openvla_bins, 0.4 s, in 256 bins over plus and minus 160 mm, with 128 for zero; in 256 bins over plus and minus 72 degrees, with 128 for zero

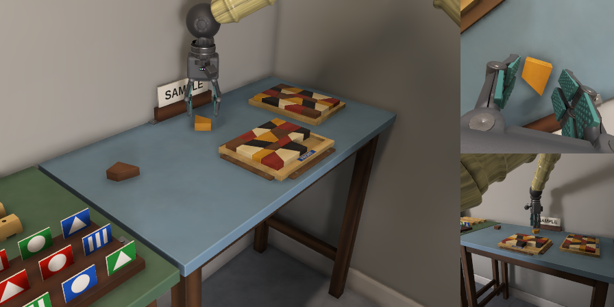R -75 -125 1186, -4 88 48, -100 -1 -5, 58. Camera 530, 4 -87 -48

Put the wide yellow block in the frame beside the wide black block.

128 138 134 128 129 128 132
